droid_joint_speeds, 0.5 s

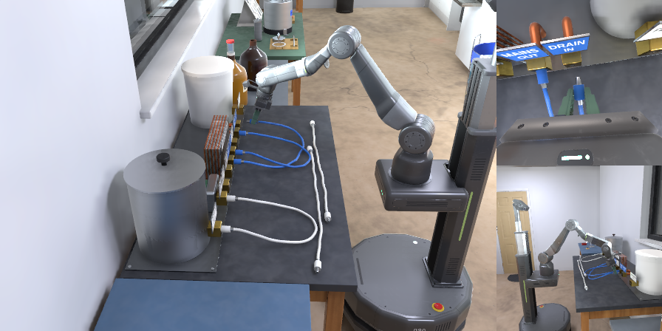R joints 21 50 62 8 49 -21, 682 -286 81, 34 -2 -94, -8 -100 0, 19. Torso joints 367. Base. Camera 562 1605 1020, 7 -85 -53, -100 -6 -3

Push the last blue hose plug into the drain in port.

[-0.01, 0.07, -0.05, 0.04, -0.02, -0.13, 1.00, 0.000, 0.000, 0.000, 0.000]
